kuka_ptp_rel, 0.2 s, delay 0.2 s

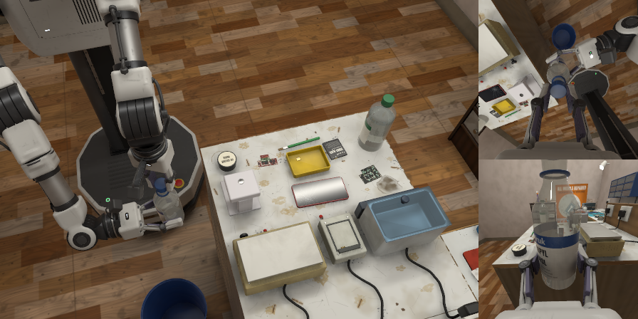R joints 85 -17 47 103 -79 36, 635 147 913, 0 100 1, 100 0 0, 55. L joints 133 -14 79 12 -54 155, 633 137 1051, 0 0 -100, -48 -88 0, 28. Torso joints 692. Camera 1108 192 1825, -53 13 -84, 26 97 -1

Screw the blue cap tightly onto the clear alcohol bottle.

R: GRIP(45.7)
L: PTP_REL {A1 -0.03, A2 0.07, A3 -0.09, A4 -0.08, A5 -0.05, A6 0.01}
L: GRIP(0.0)
